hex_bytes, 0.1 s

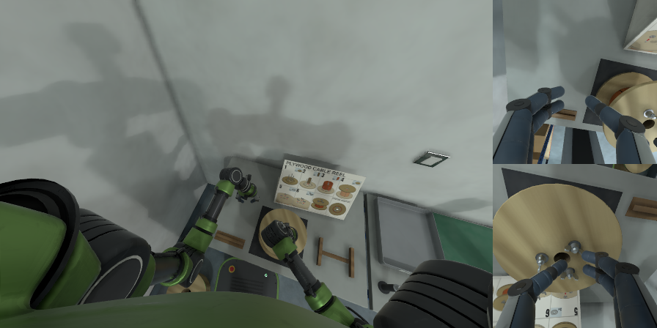R 163 875 185, -4 97 25, -99 -6 9, 21, tips 0 -20 145, 12 18 146, -12 18 146. L 5 845 343, 0 100 0, 98 0 -22, 30, tips 0 24 146, 12 -23 147, -12 -23 147. Base. Camera 1033, 0 83 56, 100 0 0

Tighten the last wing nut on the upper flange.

7FA7BF7E57FA84C654D43800800800800800800800800800800800800800800800C29800800800800800800800800800800800800
